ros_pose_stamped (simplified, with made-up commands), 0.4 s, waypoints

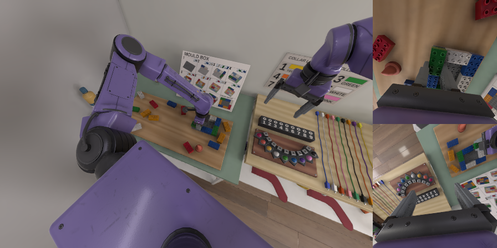R 538 -56 355, 0 0 -100, 0 100 0, 94. L 447 209 60, 0 0 -100, 96 26 0, 31. Base. Head 38 59. Camera 103 42 704, 40 31 -86, 61 -79 0
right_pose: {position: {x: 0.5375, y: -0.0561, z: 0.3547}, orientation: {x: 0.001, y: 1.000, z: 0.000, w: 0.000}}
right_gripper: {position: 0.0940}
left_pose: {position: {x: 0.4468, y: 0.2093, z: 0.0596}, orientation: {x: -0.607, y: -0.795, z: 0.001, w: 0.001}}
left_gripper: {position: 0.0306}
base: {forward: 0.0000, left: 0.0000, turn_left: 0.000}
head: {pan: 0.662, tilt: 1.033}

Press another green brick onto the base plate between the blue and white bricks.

right_pose: {position: {x: 0.5377, y: -0.0561, z: 0.3546}, orientation: {x: 0.001, y: 1.000, z: 0.000, w: 0.000}}
left_pose: {position: {x: 0.4498, y: 0.2080, z: 0.0393}, orientation: {x: -0.607, y: -0.795, z: 0.001, w: 0.000}}
left_gripper: {position: 0.0206}
